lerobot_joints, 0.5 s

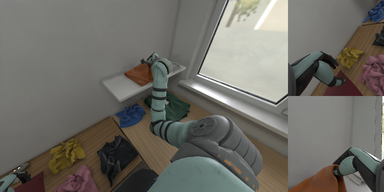R joints 36 11 34 124 18 -90 64, 505 -454 1306, 84 -4 -54, 29 -81 51, 1, tips 10 29 106, 14 43 105, 4 42 107. L joints 41 81 -58 137 59 -71 86, 373 242 1053, 0 0 -100, -98 20 0, 36, tips 13 -15 104, 17 -64 105, 3 -63 105. Torso joints 391. Base. Head -40 40. Camera 65 -54 1532, 58 -49 -65, -64 -77 1
{"right_j1.pos": 36.0, "right_j2.pos": 11.0, "right_j3.pos": 34.4, "right_j4.pos": 124.1, "right_j5.pos": 18.1, "right_j6.pos": -90.2, "right_j7.pos": 64.5, "right_grip.pos": 1, "right_thumb_x.pos": 9.8, "right_thumb_y.pos": 29.2, "right_thumb_z.pos": 105.7, "right_index_x.pos": 14.2, "right_index_y.pos": 43.1, "right_index_z.pos": 105.4, "right_middle_x.pos": 4.2, "right_middle_y.pos": 41.6, "right_middle_z.pos": 107.1, "left_j1.pos": 41.2, "left_j2.pos": 81.1, "left_j3.pos": -57.7, "left_j4.pos": 137.4, "left_j5.pos": 58.7, "left_j6.pos": -71.2, "left_j7.pos": 86.4, "left_grip.pos": 45, "left_thumb_x.pos": 12.9, "left_thumb_y.pos": -15.0, "left_thumb_z.pos": 104.0, "left_index_x.pos": 17.5, "left_index_y.pos": -63.8, "left_index_z.pos": 104.8, "left_middle_x.pos": 3.1, "left_middle_y.pos": -63.5, "left_middle_z.pos": 105.2, "t1.pos": 391.2, "forward.pos": 0.0, "left.pos": 0.0, "turn_left.pos": 0.0, "pan.pos": -40.0, "tilt.pos": 40.1}

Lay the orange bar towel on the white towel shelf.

{"right_j1.pos": 43.0, "right_j2.pos": 11.1, "right_j3.pos": 31.2, "right_j4.pos": 121.1, "right_j5.pos": 13.3, "right_j6.pos": -104.6, "right_j7.pos": 82.0, "right_grip.pos": 1, "right_thumb_x.pos": 14.6, "right_thumb_y.pos": 53.3, "right_thumb_z.pos": 96.8, "right_index_x.pos": 16.2, "right_index_y.pos": 30.5, "right_index_z.pos": 100.6, "right_middle_x.pos": 4.5, "right_middle_y.pos": 31.9, "right_middle_z.pos": 101.4, "left_j1.pos": 41.2, "left_j2.pos": 81.1, "left_j3.pos": -57.7, "left_j4.pos": 137.4, "left_j5.pos": 58.7, "left_j6.pos": -71.2, "left_j7.pos": 86.5, "left_grip.pos": 45, "left_thumb_x.pos": 13.0, "left_thumb_y.pos": -14.9, "left_thumb_z.pos": 104.0, "left_index_x.pos": 17.4, "left_index_y.pos": -63.8, "left_index_z.pos": 104.8, "left_middle_x.pos": 3.0, "left_middle_y.pos": -63.6, "left_middle_z.pos": 105.2, "t1.pos": 391.3, "forward.pos": -0.1, "left.pos": 0.0, "turn_left.pos": 0.0, "pan.pos": -39.9, "tilt.pos": 40.1}
